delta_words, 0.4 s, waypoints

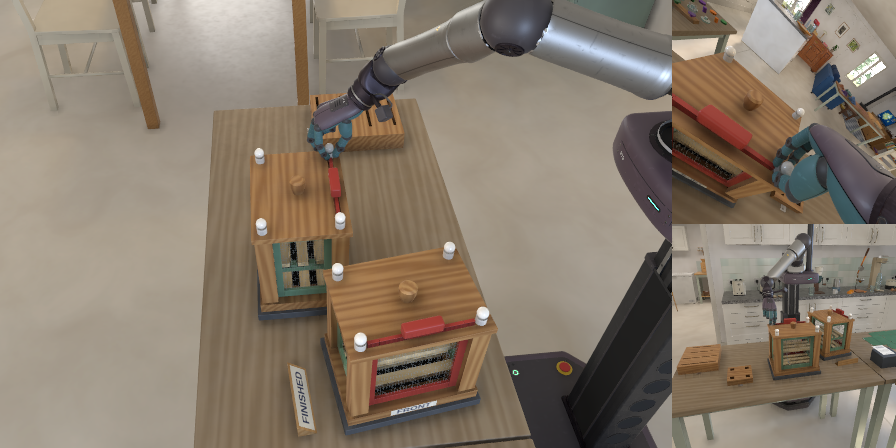R -15 832 1022, -6 100 4, -99 -6 -10, 6, tips 16 34 124, 24 52 124, 2 58 124, -10 43 56, -22 42 51. Base. Camera 1915, 0 72 70, 100 0 0

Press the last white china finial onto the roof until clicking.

R right 2 down 8 tipright 1 close 6t500509497i499496499m501495498r500500500l501499501 B500499500
